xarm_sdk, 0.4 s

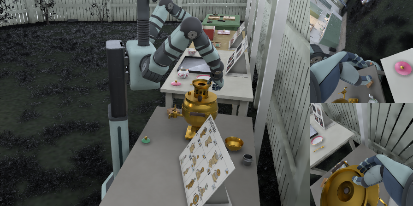R 415 -111 1027, -32 71 -63, 89 0 -46, 23, tips 13 21 104, 17 57 105, 3 57 105, -10 58 102. L 350 429 1076, 13 0 -99, 99 5 13, 35, tips 13 -15 104, 20 -63 105, 6 -63 106, -8 -33 55. Base. Camera -129 -1478 1611, 15 89 -44, 99 -16 0
right.set_servo_cartesian([414.7, -111.3, 1026.6, -143.8, -39.0, 65.3])
right.set_gripper_position(242)
right.move_thumb(13.1, 21.5, 104.3)
right.move_index(17.2, 57.2, 105.2)
right.move_middle(3.1, 56.9, 105.0)
right.move_ring(-10.4, 57.6, 102.3)
left.set_servo_cartesian([349.6, 429.0, 1076.3, 172.3, 0.2, 92.8])
left.set_gripper_position(374)
left.move_thumb(12.7, -15.1, 104.1)
left.move_index(20.5, -63.2, 104.9)
left.move_middle(5.7, -63.2, 105.5)
left.move_ring(-8.1, -33.4, 54.9)
base.move(0.0, 0.0, 0.0)

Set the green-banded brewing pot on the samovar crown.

right.set_servo_cartesian([420.1, -120.2, 1043.7, -143.7, -39.0, 65.2])
right.set_gripper_position(241)
right.move_thumb(13.7, 21.6, 104.3)
right.move_index(17.2, 57.3, 105.2)
right.move_middle(3.1, 57.3, 105.2)
right.move_ring(-10.4, 57.7, 102.4)
left.set_servo_cartesian([358.1, 425.3, 1075.4, 172.1, -1.1, 86.6])
left.set_gripper_position(432)
left.move_thumb(12.7, -12.1, 104.1)
left.move_index(19.5, -66.2, 105.0)
left.move_middle(5.7, -66.2, 104.5)
left.move_ring(-8.2, -33.8, 54.4)
base.move(-0.1, 0.1, 0.0)
